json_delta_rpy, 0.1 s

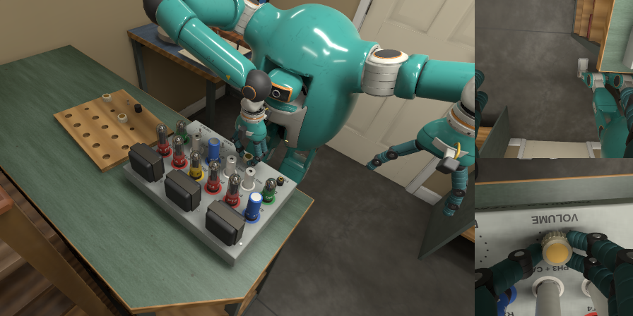R 340 39 81, -3 4 -100, 1 100 4, 18, tips 0 -17 144, 12 19 146, -12 17 146. L 342 401 273, 0 0 -100, 0 -100 0, 126, tips 0 75 145, 12 -74 147, -12 -74 147. Base. Camera 824 298 650, -59 -35 -73, -61 79 11

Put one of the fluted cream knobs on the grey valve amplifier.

{"right": {"position": {"x": 0.1, "y": 0.1, "z": -4.6}, "grip": 0.03}}
